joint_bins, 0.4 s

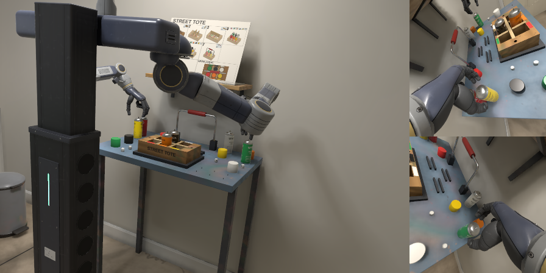R joints 56 71 -70 65 86 -69 -39, 597 -328 141, 0 0 -100, 76 65 0, 59, tips 15 10 124, 24 84 125, 6 84 125, -10 40 66, -21 40 59. L joints 50 71 -70 61 96 -80 -64, 569 273 135, 0 0 -100, -35 94 0, 60, tips 15 -9 124, 24 -84 125, 7 -84 125, -10 -40 66, -22 -39 60. Torso joints 598. Base. Camera -727 -706 460, 88 39 -25, 43 -90 11

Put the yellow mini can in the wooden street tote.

127 126 128 124 128 129 124 158 128 128 128 128 128 128 128 128 128 128 128 128 128 128 128 128 128 128 128 128 128 128 160 128 128 128 128 128 128 128 128 128 128 128 128 128 128 128 128 128 128 128
